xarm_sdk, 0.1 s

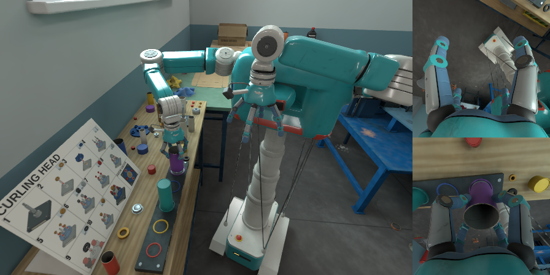R 383 -328 113, -2 2 -100, -89 46 3, 51, tips 0 -32 122, 32 0 122, 0 32 122, -32 0 122. L 418 -22 356, 0 0 -100, 0 -100 0, 126, tips 0 73 123, 73 0 123, 0 -73 123, -73 0 123. Base. Camera 930 87 663, -73 -37 -57, -46 89 2
right.set_servo_cartesian([382.6, -328.3, 113.4, 178.5, 0.6, -117.6])
right.set_gripper_position(341)
right.move_thumb(0.0, -31.5, 122.2)
right.move_index(32.5, 0.0, 122.3)
right.move_middle(0.0, 32.4, 122.4)
right.move_ring(-32.3, 0.0, 122.3)
left.set_servo_cartesian([418.1, -22.4, 355.8, 180.0, 0.1, 0.0])
left.set_gripper_position(850)
left.move_thumb(0.0, 72.7, 123.1)
left.move_index(72.8, 0.0, 123.1)
left.move_middle(0.0, -72.8, 123.1)
left.move_ring(-72.8, 0.0, 123.1)
base.move(0.0, 0.0, 0.0)

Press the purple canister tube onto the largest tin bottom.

right.set_servo_cartesian([382.5, -327.8, 107.6, 178.6, 0.6, -117.6])
right.set_gripper_position(239)
right.move_thumb(0.0, -13.6, 115.3)
right.move_index(7.0, 0.0, 112.1)
right.move_middle(0.0, 6.1, 112.0)
right.move_ring(-6.3, 0.0, 112.2)
left.set_servo_cartesian([418.0, -22.5, 355.9, 180.0, 0.1, 0.0])
